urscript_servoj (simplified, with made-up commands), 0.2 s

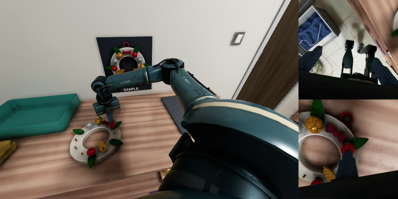R joints 95 46 -105 91 -87 79 59, 504 -250 87, 0 0 -100, -25 -97 0, 0. L joints 140 49 -108 110 -53 99 -121, 362 206 347, 0 0 -100, 0 -100 0, 110. Torso joints 340. Base. Head -50 35. Camera 85 -67 505, 53 -63 -57, -77 -64 0
right: servoj([1.6599, 0.8081, -1.8259, 1.5879, -1.5135, 1.3787, 1.0212])
right: rq_move(255)
left: servoj([2.4364, 0.8550, -1.8851, 1.9233, -0.9327, 1.7225, -2.1130])
left: rq_move(0)
set_torso([0.340])
set_base([0.000, 0.000, 0.0000])
set_head([-0.8740, 0.6118])

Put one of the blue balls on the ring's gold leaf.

right: servoj([1.6818, 0.8760, -1.8219, 1.6405, -1.5083, 1.4037, 0.9963])
left: servoj([2.4364, 0.8550, -1.8853, 1.9250, -0.9332, 1.7217, -2.1118])
set_base([0.000, 0.000, -0.0002])
